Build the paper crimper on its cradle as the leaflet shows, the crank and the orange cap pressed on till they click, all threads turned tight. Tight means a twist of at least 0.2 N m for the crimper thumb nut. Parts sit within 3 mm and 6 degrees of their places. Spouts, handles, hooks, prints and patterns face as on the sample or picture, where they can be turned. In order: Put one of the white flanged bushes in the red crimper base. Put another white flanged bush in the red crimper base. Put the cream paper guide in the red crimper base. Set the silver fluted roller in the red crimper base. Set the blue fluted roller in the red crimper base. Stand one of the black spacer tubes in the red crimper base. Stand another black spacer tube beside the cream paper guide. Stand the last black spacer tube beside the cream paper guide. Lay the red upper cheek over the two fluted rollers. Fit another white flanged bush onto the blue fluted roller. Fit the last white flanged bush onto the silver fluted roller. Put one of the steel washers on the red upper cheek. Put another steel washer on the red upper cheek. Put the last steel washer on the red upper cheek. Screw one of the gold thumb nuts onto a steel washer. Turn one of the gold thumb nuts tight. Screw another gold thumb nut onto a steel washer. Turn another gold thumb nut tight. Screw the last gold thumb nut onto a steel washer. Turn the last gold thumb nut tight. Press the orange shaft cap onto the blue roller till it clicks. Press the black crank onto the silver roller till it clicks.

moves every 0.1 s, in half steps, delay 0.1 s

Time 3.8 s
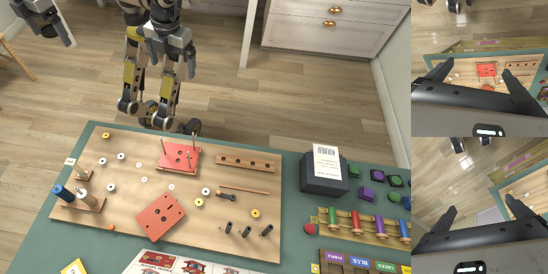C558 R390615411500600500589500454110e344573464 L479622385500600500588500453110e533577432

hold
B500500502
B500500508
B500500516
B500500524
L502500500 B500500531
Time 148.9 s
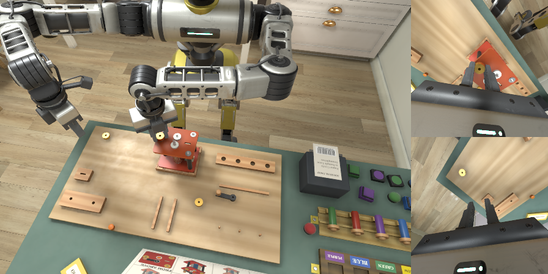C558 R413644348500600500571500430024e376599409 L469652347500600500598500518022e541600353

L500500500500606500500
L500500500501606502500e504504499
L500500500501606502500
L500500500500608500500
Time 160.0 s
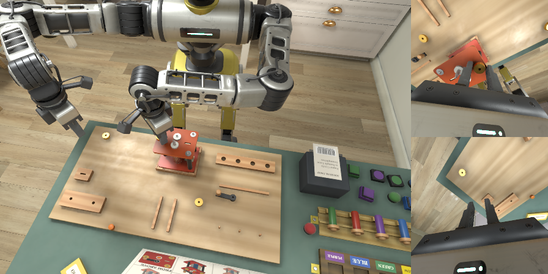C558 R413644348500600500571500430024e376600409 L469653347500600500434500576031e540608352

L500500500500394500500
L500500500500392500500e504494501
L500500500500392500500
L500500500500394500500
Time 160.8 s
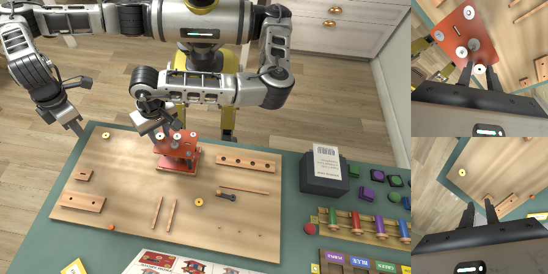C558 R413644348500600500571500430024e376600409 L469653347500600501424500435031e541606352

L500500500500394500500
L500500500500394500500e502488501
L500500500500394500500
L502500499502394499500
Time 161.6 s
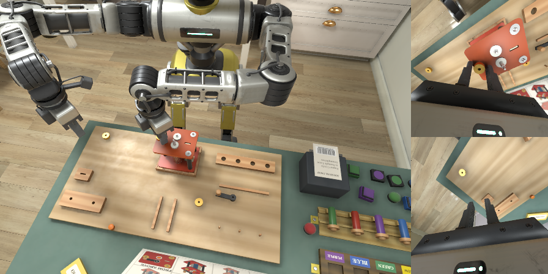C558 R413644348500600500571500430024e376600409 L469653347500600500566500425031e541604352

L500500500502394499500
L500500500502394499500
L500500500500394500500e501488502
L500500500500392500500
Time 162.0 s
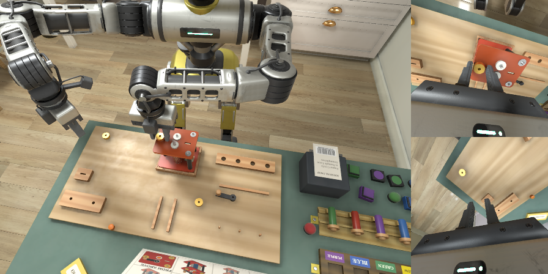C558 R413644348500600500571500430024e376599409 L469653347500600501600500493031e541602353

L500500500500392500500
L500500500500394500500
L500500500500402500500e499486502
L500500500500436500500
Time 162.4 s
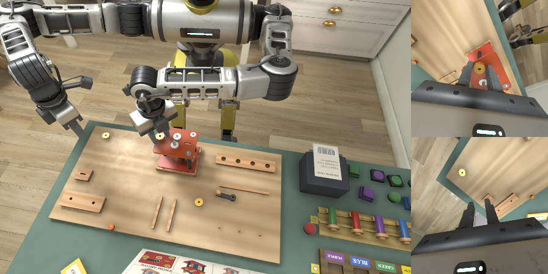C558 R413644348500600500571500430024e376600409 L469653347500600500576500565031e541600353

hold
hold
L500500500500500500480
hold
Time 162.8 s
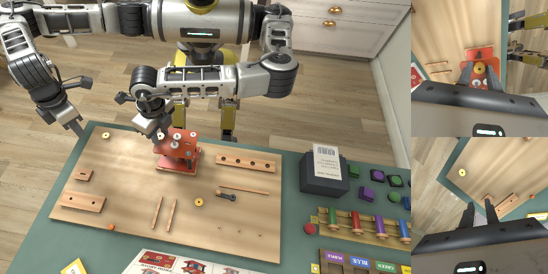C558 R413644348500600500571500430024e376600409 L469653347500600500554500584031e541598353

hold
hold
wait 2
L500500500500544500500
L500500500500588500500
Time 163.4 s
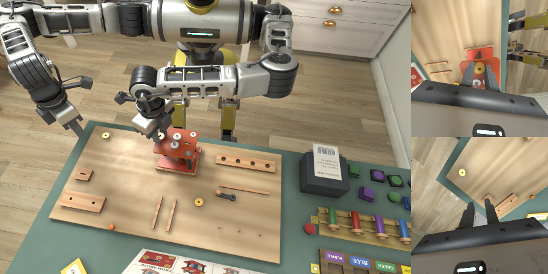C558 R413644348500600500571500430024e376600409 L469653347500600500554500584022e541598353

L500500500500606500500
L500500500500606500500e498508499
L500500500500606500500
L500500500500606500500
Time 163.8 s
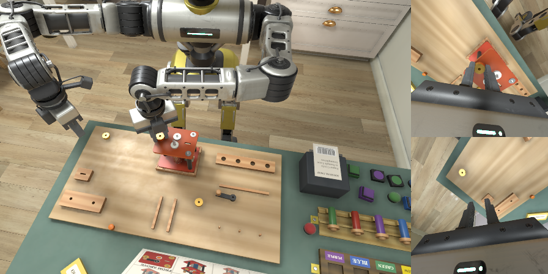C558 R413644348500600500571500430024e376599409 L469653347500600500596500529022e541601353

L500500500500608500500e502504499
L500500500500608500500
L500500500500606500500
L500500500500606500500
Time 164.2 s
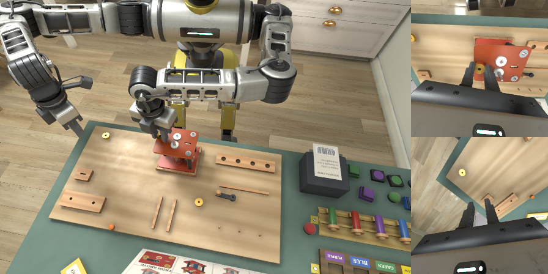C558 R413644348500600500571500430024e376599409 L469653347500600500588500453022e541602353

L500500500500608500500
L500500500501608502500e502502499
L500500500501606502500
L500500500500606500500
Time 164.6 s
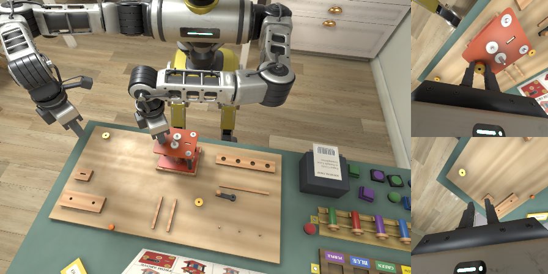C558 R413644348500600500571500430024e376600409 L469653347500600500520500402022e541604352

L500500500500606500500
L500500500500608500500e500500500
L500500500500608500500
L500500500501606502500
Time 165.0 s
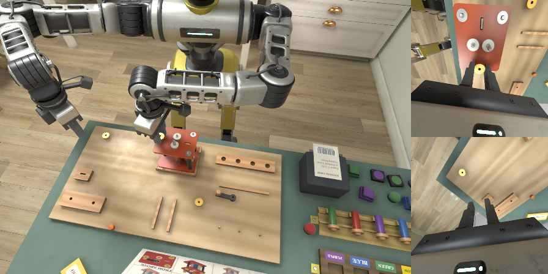C558 R413644348500600500571500430024e376599409 L469653347500600500444500417022e540605352

L500500500501606502500
L500500500500608500500
L500500500498608501500e502502499
L500500500499606502500
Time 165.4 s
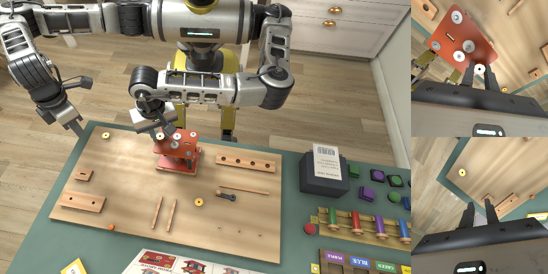C558 R413644348500600500571500430024e376599409 L469653347500600500404500471022e540607352

L500500500501606502500
L500500500500606500500
L500500500500606500500e498496501
L500500500500608500500
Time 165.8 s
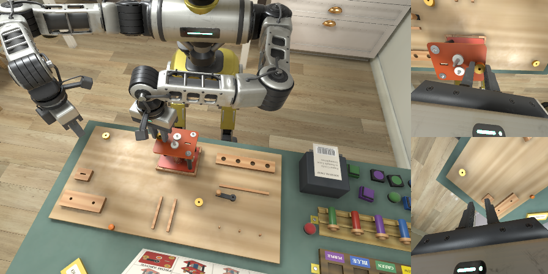C558 R413644348500600500571500430024e375599409 L469653347500600500412500547022e540608352

L500500500501608502500
L500500500501600502500
L500500500500562500500
L500500500500524500500
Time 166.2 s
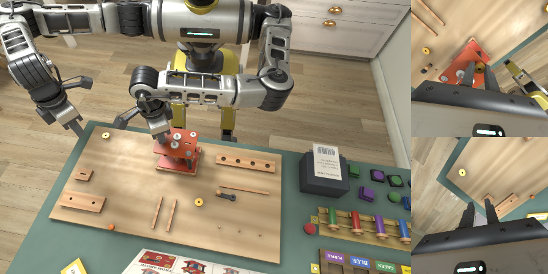C558 R413644348500600500571500430024e376599409 L469653347500600500469500595022e540608352

hold
hold
L500500500500500500510
L500500500500500500509
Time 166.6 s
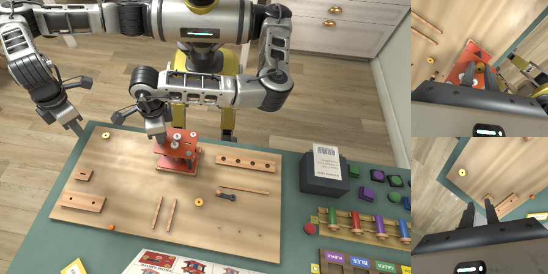C558 R413644348500600500571500430024e376599409 L469653347500600500479500598022e540608352

hold
hold
L500500500500492500500
L500500500500456500500
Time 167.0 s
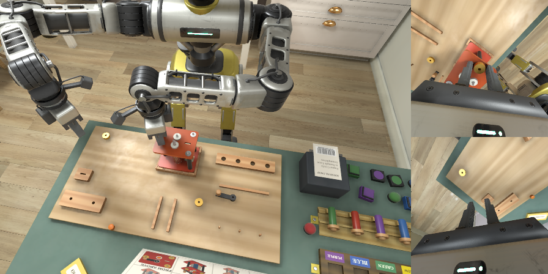C558 R413644348500600500571500430024e376599409 L469653347500600500479500598031e540608352

L500500500500416500500e500494500
L500500500500398500500
L500498500500394500500
L500500500500394500500e500496500
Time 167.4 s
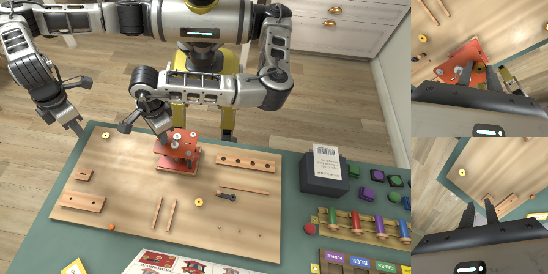C558 R413644348500600500571500430024e376599409 L469653347500600500428500569031e541608352

L500500500500392500500
L500500500500392500500
L500502500500394500500e498496501
L499500498500394500500
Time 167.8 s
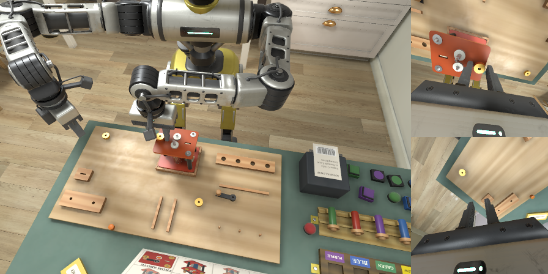C558 R413644348500600500571500430024e375599409 L469653347500600500400500507031e541607352

L500500500500394500500e502488501
L500498500502394499500
L500500500502392499500
L500500500500392500500
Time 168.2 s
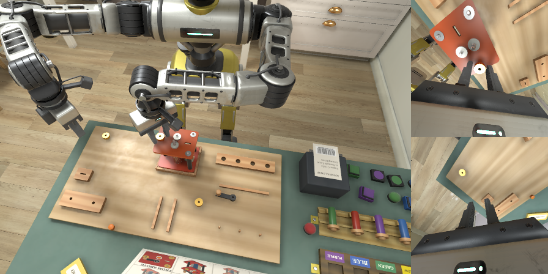C558 R413644348500600500571500430024e376600409 L469653347500600500431500428031e541605352

L500500500500394500500
L500500500500394500500e498492501
L500500500500394500500
L500500500500394500500
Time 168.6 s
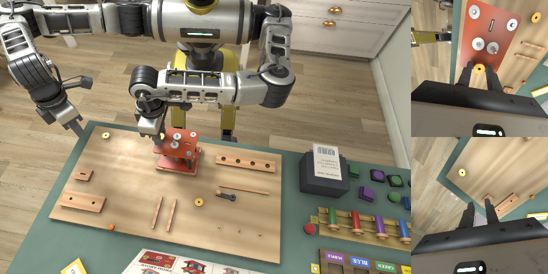C558 R413644348500600500571500430024e376600409 L469653347500600500493500400031e541605352

L500500500502394499500e502490501
L500500500502392499500
L500500500500392500500
L500500500500394500500
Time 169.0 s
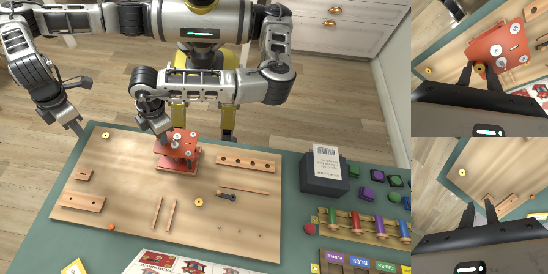C558 R413644348500600500571500430024e376599409 L469653347500600500566500424031e541603353

L500500500500394500500
L500500500500394500500e501488502
L500500500500394500500
L502498499500392500500
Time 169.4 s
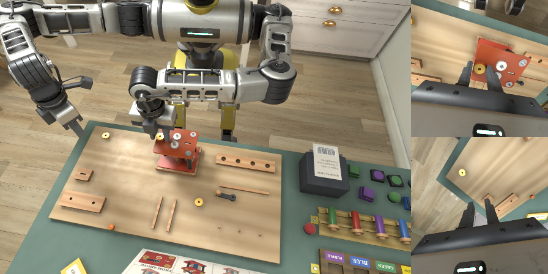C558 R413644348500600500571500430024e376600409 L469653347500600500600500493031e541602353

L500500500502392499500
L500500500500394500500e501488502
L500500500500402500500
L500500500500438500500
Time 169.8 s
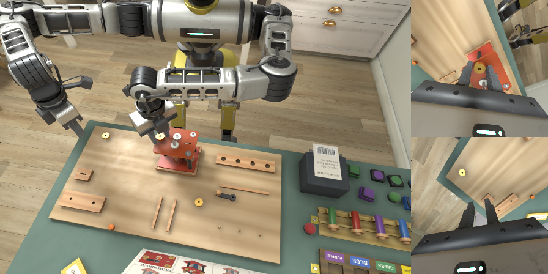C558 R413644348500600500571500430024e376600409 L469653347500600500576500565031e541600353

L500500500500476500500
hold
L500500500500500500480
hold
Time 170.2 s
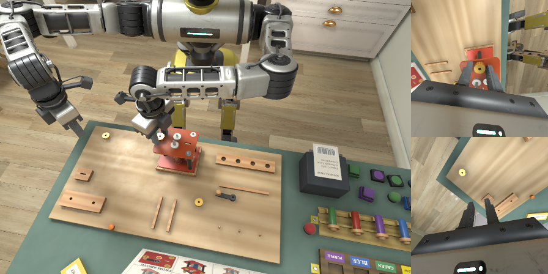C558 R413644348500600500571500430024e376599409 L469653347500600500554500584030e541599353

hold
hold
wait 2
L500500500500544500500
L500502500500586500500e498506499
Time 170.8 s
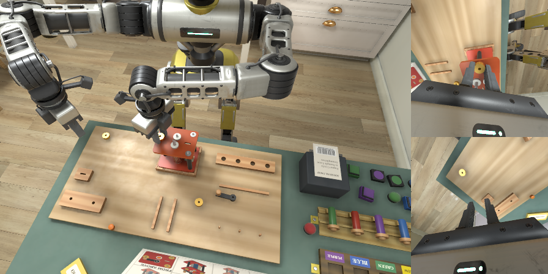C558 R413644348500600500571500430024e376599409 L469653347500600500557500582022e541599353

L500502500500604500500
L500500500500604500500
L500502500500604500500
L500502500500604500500e502506499
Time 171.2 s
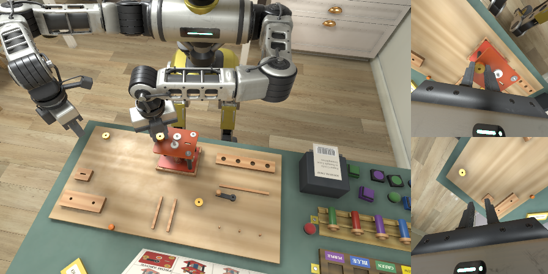C558 R413644348500600500571500430024e375599409 L469653347500600500598500521022e541601353

L500502500500606500500
L500500500500606500500
L500502500500606500500
L500502500500602500500e502504499
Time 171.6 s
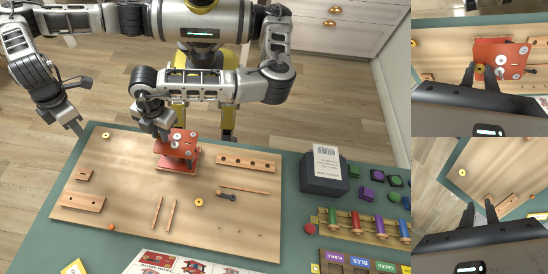C558 R413644348500600500571500430024e375600409 L469653347500600500585500447022e541603353

L500500500500586500500
L500500500500568500500
L500500500500558500500
L500500500501556502500
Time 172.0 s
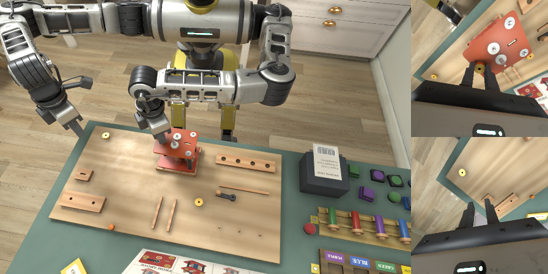C558 R413644348500600500571500430024e376599409 L469653347500600500540500409022e541604352

L500500500501556502500
L500500500500556500500
L500500500500556500500e500500500
L500500500500554500500
